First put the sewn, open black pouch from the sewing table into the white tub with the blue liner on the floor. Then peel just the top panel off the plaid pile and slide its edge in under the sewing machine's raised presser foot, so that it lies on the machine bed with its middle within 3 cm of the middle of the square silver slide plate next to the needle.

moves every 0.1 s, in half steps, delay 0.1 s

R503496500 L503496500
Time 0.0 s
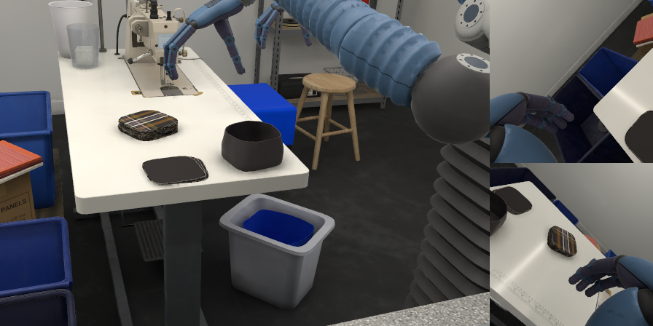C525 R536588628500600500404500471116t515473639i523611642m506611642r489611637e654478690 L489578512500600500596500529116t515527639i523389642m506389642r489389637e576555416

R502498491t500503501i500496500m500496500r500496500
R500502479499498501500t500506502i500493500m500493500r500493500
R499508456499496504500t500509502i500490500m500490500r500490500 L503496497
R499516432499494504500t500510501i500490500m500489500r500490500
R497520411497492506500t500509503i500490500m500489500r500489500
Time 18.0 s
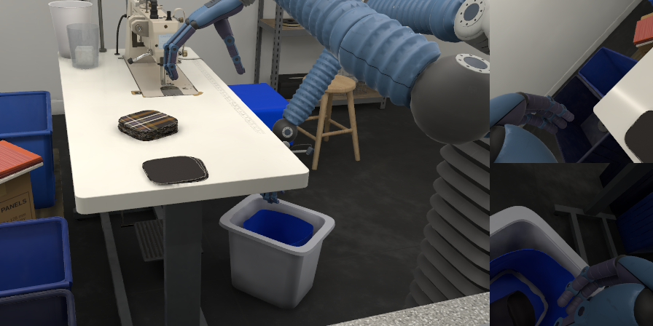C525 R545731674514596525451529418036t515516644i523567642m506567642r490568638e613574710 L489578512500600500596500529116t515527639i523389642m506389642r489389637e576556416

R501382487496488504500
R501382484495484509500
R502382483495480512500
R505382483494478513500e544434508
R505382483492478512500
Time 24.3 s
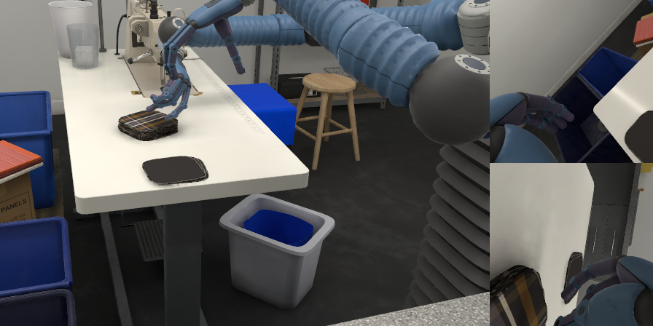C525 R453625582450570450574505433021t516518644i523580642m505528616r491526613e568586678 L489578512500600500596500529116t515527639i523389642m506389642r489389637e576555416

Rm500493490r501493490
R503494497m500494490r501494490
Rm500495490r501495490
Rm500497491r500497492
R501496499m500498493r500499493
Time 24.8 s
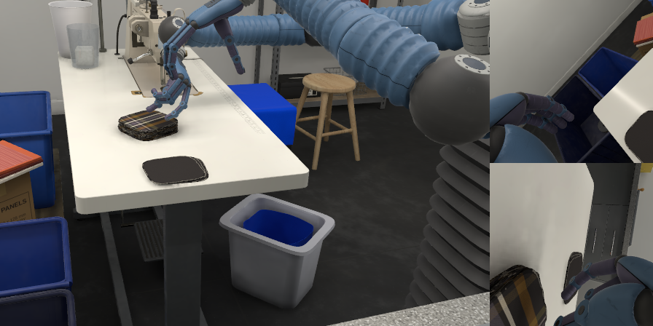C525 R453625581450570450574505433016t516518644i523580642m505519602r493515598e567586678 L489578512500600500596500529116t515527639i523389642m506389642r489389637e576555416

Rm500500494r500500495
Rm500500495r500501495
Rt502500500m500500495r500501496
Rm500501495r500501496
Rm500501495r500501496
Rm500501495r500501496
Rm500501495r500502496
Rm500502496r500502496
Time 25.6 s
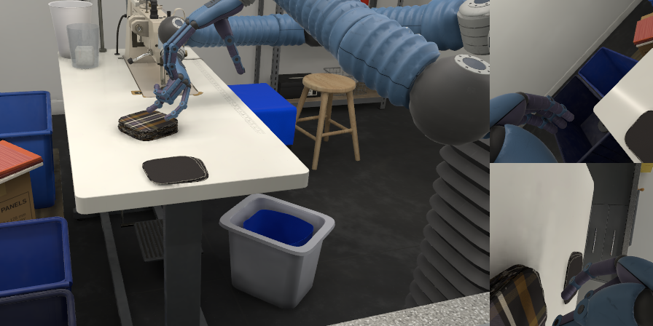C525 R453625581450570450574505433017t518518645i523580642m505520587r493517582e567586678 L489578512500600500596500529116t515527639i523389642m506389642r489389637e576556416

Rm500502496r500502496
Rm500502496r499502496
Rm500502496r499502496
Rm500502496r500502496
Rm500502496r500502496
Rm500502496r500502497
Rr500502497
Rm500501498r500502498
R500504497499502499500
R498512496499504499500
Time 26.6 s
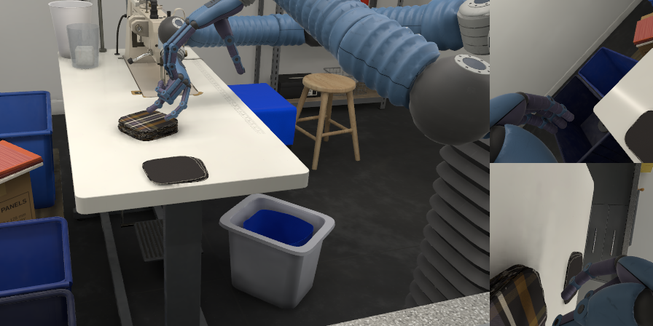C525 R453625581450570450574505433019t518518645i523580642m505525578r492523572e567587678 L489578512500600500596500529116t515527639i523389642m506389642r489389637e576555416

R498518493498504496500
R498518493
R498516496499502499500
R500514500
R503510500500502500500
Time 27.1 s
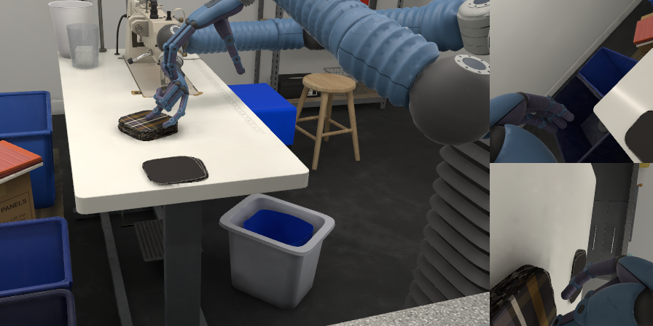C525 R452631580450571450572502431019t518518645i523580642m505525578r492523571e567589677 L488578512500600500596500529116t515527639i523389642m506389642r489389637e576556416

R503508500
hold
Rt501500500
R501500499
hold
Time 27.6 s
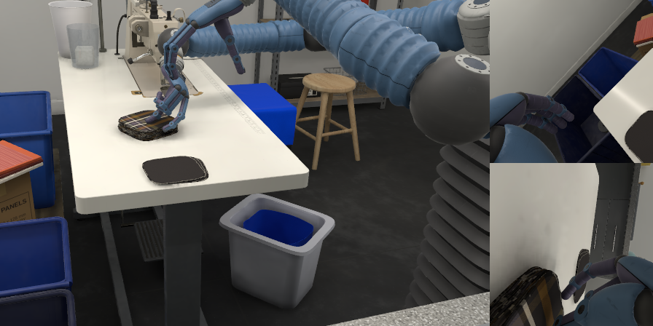C525 R452632580450571450572502430020t517518645i523580642m505525578r492523571e567590677 L489578512500600500596500529116t515527639i523389642m506389642r489389637e576556416

hold
Ri501492501
hold
Ri500491500
Ri499490499
Ri499491499
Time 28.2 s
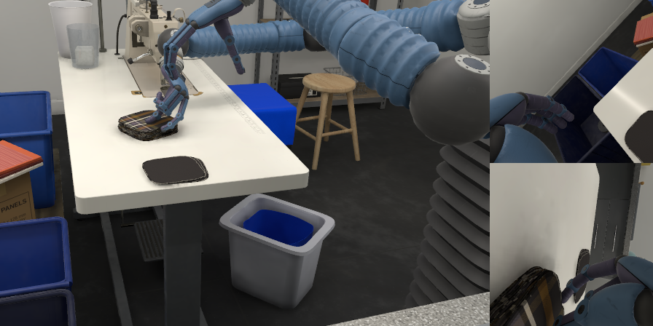C525 R452633580450571450572502430016t517518644i524572643m505525578r492523571e567590677 L489578512500600500596500529116t515527639i523389642m506389642r489389637e576556416

hold
hold
hold
hold
hold
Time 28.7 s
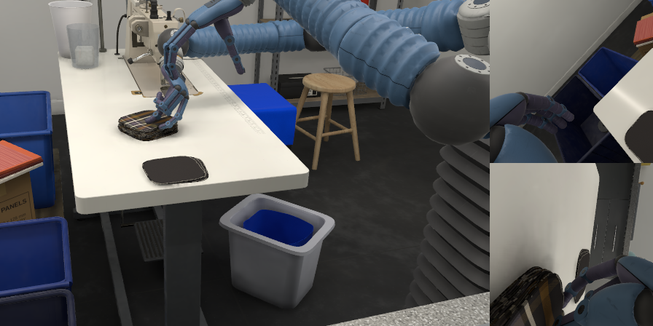C525 R452633580450571450572502430012t517518644i523565642m505525578r492523571e567590677 L489578512500600500596500529116t515527639i523389642m506389642r489389637e576556416

hold
R501496499499500499500
R501494499497500497500
R500492500494500495500
R500492500491500492500
R501492501493500493500
R503492500496500496500
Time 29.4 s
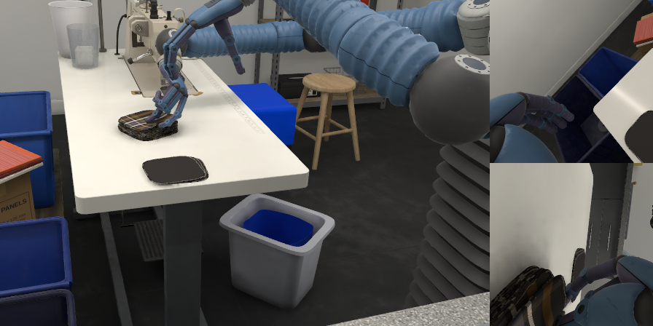C525 R452632580452571448572497430012t518518645i523564642m505525578r492523571e567591676 L489578512500600500596500529116t515527639i523389642m506389642r489389637e576556416

R501494499497500497500
hold
hold
hold
Ri499509500
hold
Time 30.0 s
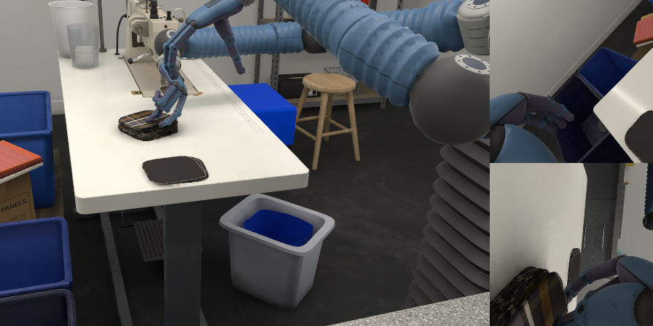C525 R452631580454570446572493431012t518518645i523564642m505525578r492523571e567591676 L489578512500600500596500529116t515527639i523389642m506389642r489389637e576555416

Ri500509500
Ri501509500
hold
Ri500505500
hold
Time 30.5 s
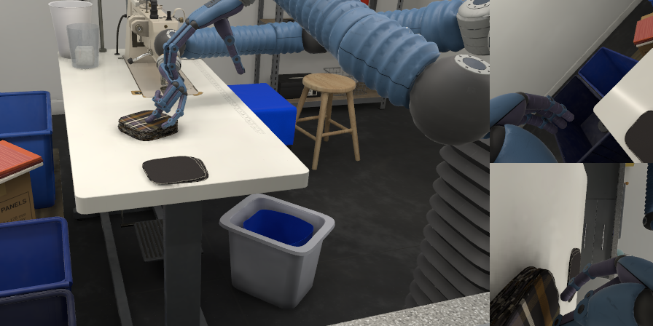C525 R452631580454570446572493431019t518518645i523579642m505526578r492523571e567591676 L489578512500600500596500529116t515527639i523389642m506389642r489389637e576556416

hold
hold
R504498498503500503500
R504500498506500505500
R503500497507500507500e496494496
R503500497506500505500
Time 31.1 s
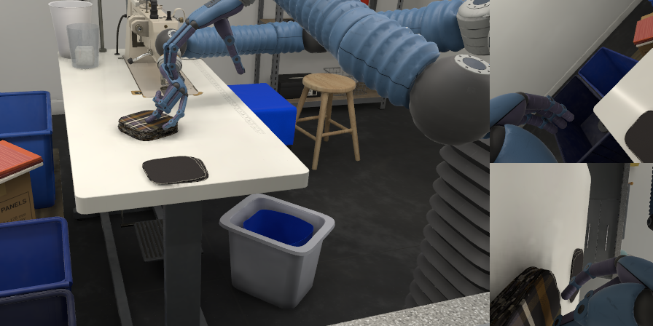C525 R452632580452571448572498430020t517518645i523580642m505526578r492523571e567590676 L489578512500600500596500529116t515527639i523389642m506389642r489389637e576555416

hold
R503500500501500501500
hold
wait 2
Ri501491501
hold
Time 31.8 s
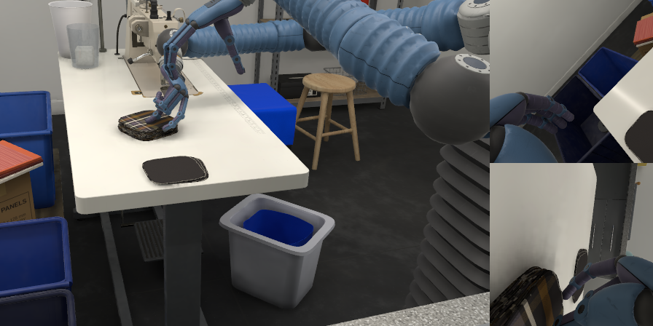C525 R452632580451571449572500430019t517518645i523578642m505526578r492523571e567589677 L489578512500600500596500529116t515527639i523389642m506389642r489389637e576555416

Ri501491500
Ri499490499
hold
hold
hold
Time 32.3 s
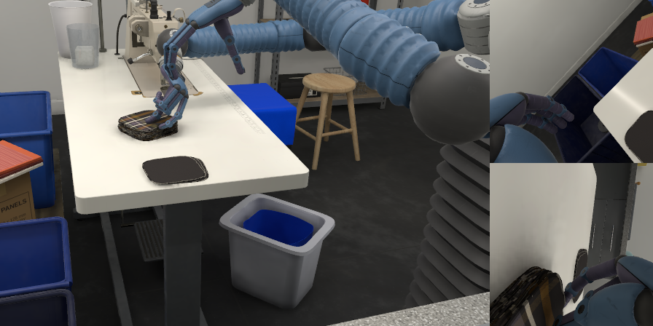C525 R452632580451571449572500430012t517518645i523565642m505526578r492523571e567589677 L489578512500600500596500529116t515527639i523389642m506389642r489389637e576555416

hold
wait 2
R501494499499500499500
R500494500497500497500
R500492500495500493500
R501490501492500490500i500499500
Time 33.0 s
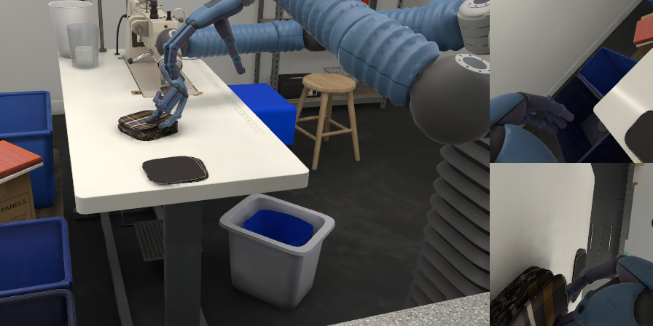C525 R452632580452571448572498430012t517518645i523564642m505526578r492523571e567590676 L489578512500600500596500529116t515527639i523389642m506389642r489389637e576555416

R500490500493500493500
R501492499496500496500
hold
R503494500499500499500
hold
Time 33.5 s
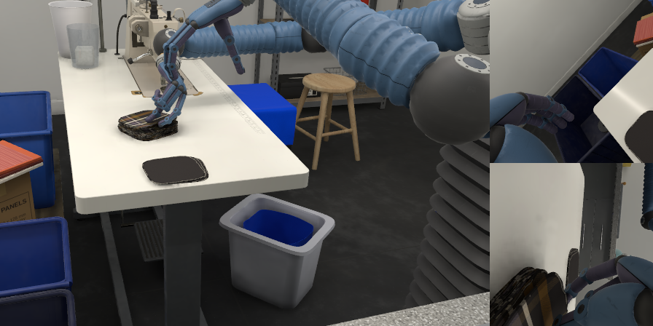C525 R452631580455571445572491431011t518518645i523563642m505526578r492523571e566591675 L489578512500600500596500529116t515527639i523389642m506389642r489389637e576555416

hold
hold
Ri499509500
Ri499510501
Ri499510501
Ri500510500
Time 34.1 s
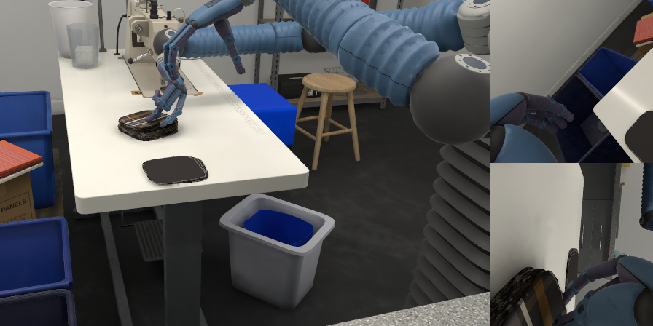C525 R452631581456571445572491431016t518518645i522572643m505526578r492523571e566591675 L489578512500600500596500529116t515527639i523389642m506389642r489389637e576555416

Ri501509500
Ri501509499
Ri501508499
hold
hold
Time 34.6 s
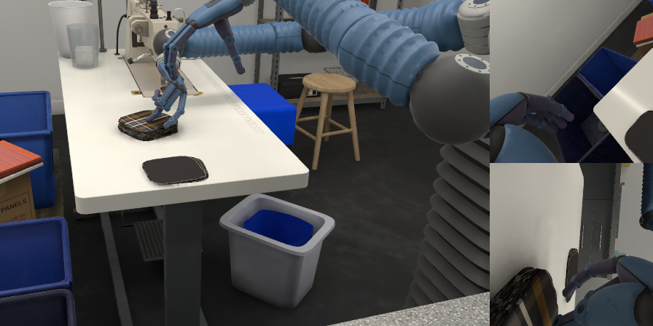C525 R452631581456571445572491431023t518518645i523587642m505526578r492523571e566591675 L489578512500600500596500529116t515527639i523389642m506389642r489389637e576555416

hold
R500490494503500503500
R497486492506500505500
R494490486505500507500
R491500483505500507500
R495508488
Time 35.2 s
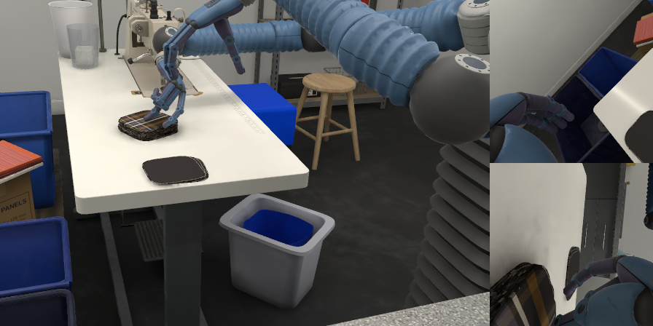C525 R450630579453571447572496431023t518518645i523587642m505526578r492523571e565590674 L489578512500600500596500529116t515527639i523389642m506389642r489389637e576555416

R498508496
R501504501
hold
hold
Ri501490501
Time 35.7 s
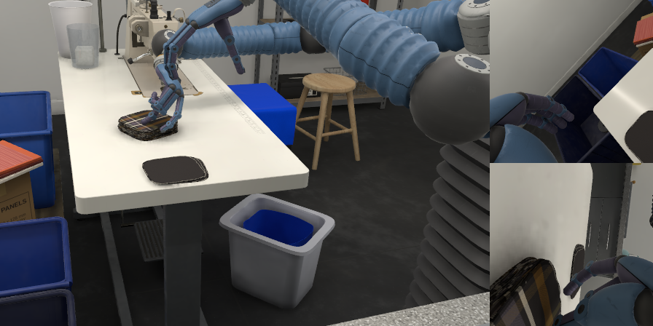C525 R449632578452571448572497431023t517518645i523587642m505526578r492523571e565591674 L489578512500600500596500529116t515527639i523389642m506389642r489389637e576555416

Ri502491501
Ri501491501
Ri500490500
Ri499490500
Ri499490500
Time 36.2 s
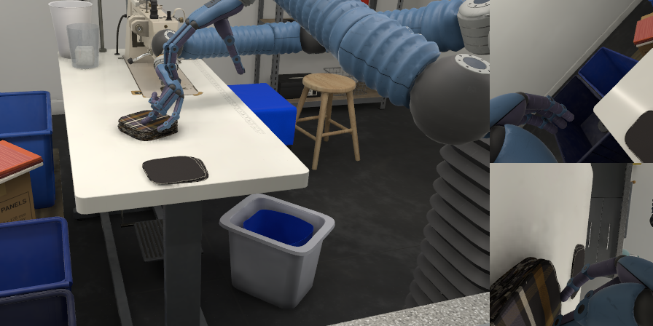C525 R449632578452571448572497431015t517518645i524571643m505526578r492523571e565591674 L489578512500600500596500529116t515527639i523389642m506389642r489389637e576555416

Ri499491499
Ri499494499
hold
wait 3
R501496499499500499500
R501494499497500497500
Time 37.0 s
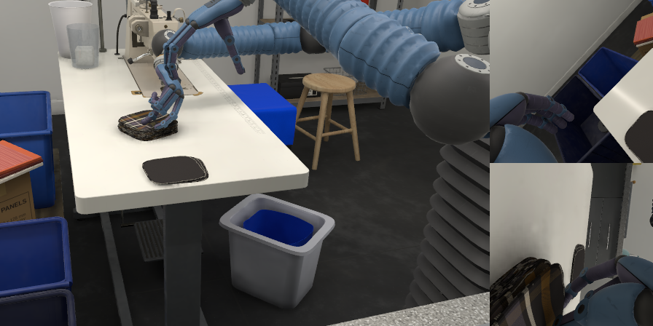C525 R449632578452571448572497431011t517518645i523564642m505526578r492523571e565591674 L489578512500600500596500529116t515527639i523389642m506389642r489389637e576555416

R500494500494500495500
R500492500492500490500
R501492499494500492500
R501492499496500496500
hold
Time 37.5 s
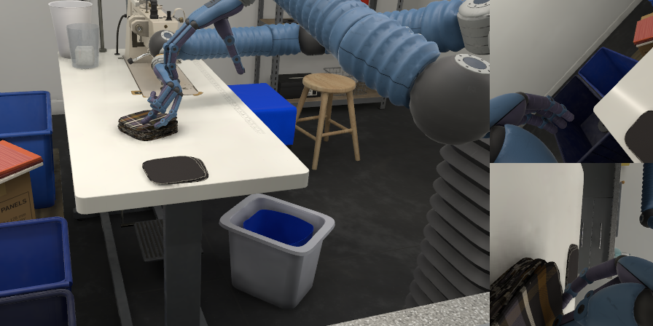C525 R449631578456571444572490431011t518518645i523563642m505526578r492523571e564592672 L489578512500600500596500529116t515527639i523389642m506389642r489389637e576555416

hold
hold
Rt501521499i501491499
hold
Ri500491499
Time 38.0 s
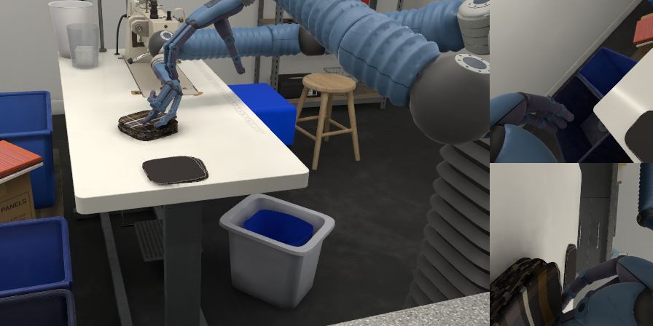C525 R449631578456570444571489431000t518532644i524557642m505526578r492523571e564592672 L489578512500600500596500529116t515527639i523389642m506389642r489389637e576555416

Ri499491498
Ri498490498
Ri498490497
Ri498491497
hold
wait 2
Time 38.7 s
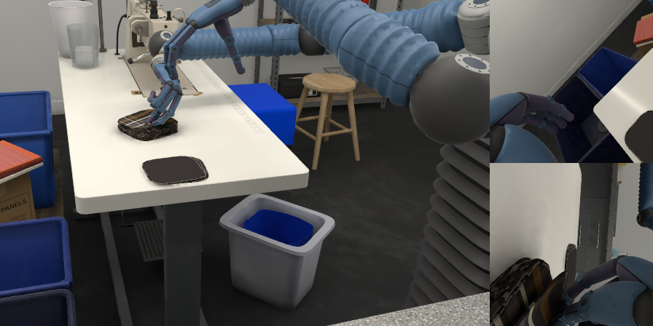C525 R449631578456570444571489431000t518534644i523551642m505526577r492523571e564592672 L489578512500600500596500529116t515527639i523389642m506389642r489389637e576555416

R500484500
R497468503e490490493
R493448507e487482494
R492434512e485480492
R493440510e490488491
R495456506e488492489
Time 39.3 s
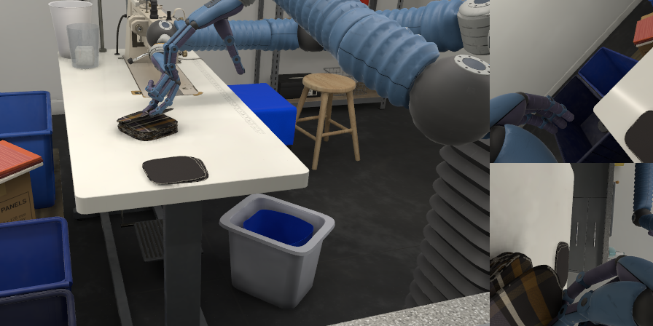C525 R447621580456570444571489431000t518534644i523551642m505526577r492523571e563588672 L489578512500600500596500529116t515527639i523389642m506389642r489389637e576555416

R499478501e491498489
Re492502490
hold
hold
hold
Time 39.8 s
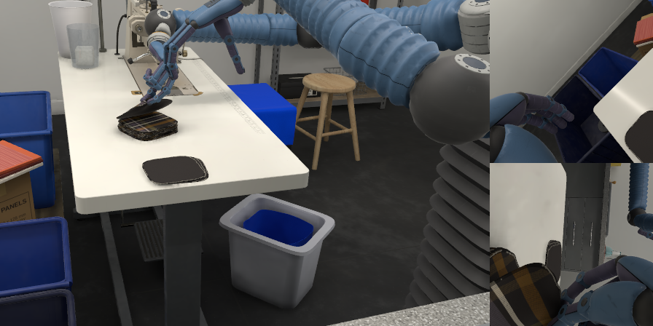C525 R447617581457570444571489431000t518534644i523551642m505526577r492523571e562587672 L489578512500600500596500529116t515527639i523389642m506389642r489389637e576555416

R505490507503502500500
R508482521507506501500
R512472543513512504500
R516466563519518506500
R520470580524522506500
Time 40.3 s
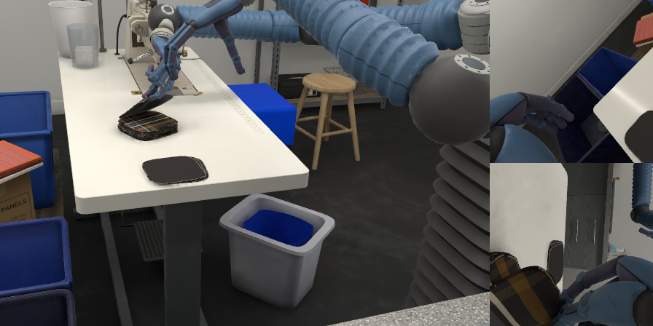C525 R447615586453573449568493427000t518534644i523551642m505526577r492523571e565584676 L488578512500600500596500529116t515527639i523389642m506389642r489389637e576555416

R523478588526524504500e544462550
R522488592527526506500e551462551
R522496595527526506500
R523500597527524506500
R523504597527524506500
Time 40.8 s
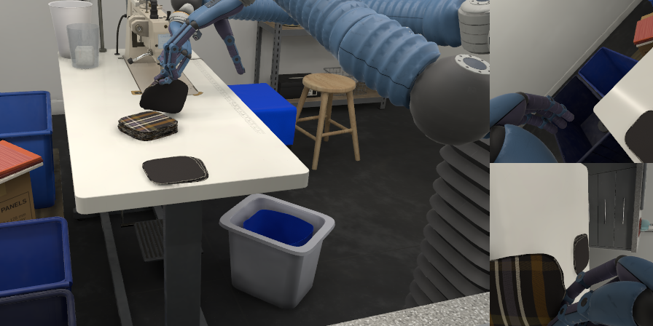C525 R452612613440578482549517414000t518533644i523551642m505526577r492523571e581573693 L489578512500600500596500529116t515527639i523389642m506389642r489389637e576555416

R522508592526524507500
R517514583524522506500 L503496497
R513526560519516503500
R509538538511510502500
R505548521
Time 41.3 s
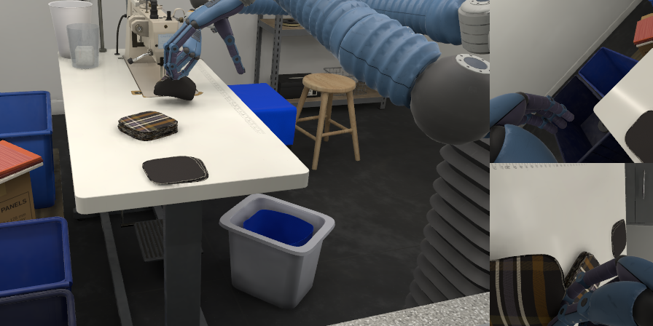C525 R455616634436576507533535412000t518533644i523551641m505526577r492523571e590570699 L489577512500600500596500529116t515527639i523389642m506389642r489389637e576556416

R503552511
R502554504
R500552506e490508493
R496538513
R493522523
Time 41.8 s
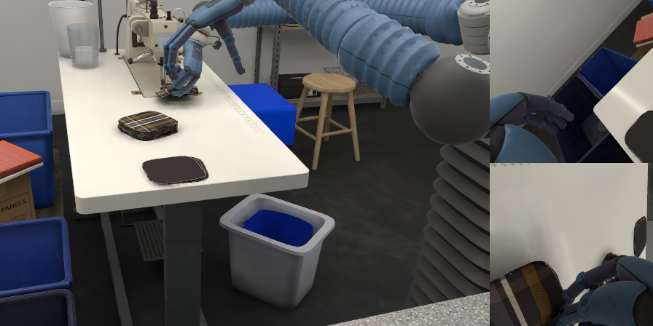C525 R455632639436576510531537412000t518533644i523551641m505526577r492523571e591571700 L489578512500600500596500529116t515527639i523389642m506389642r489389637e576556416

R492512530
R490502534 L503496500
R490496534
R490494534
R492494530
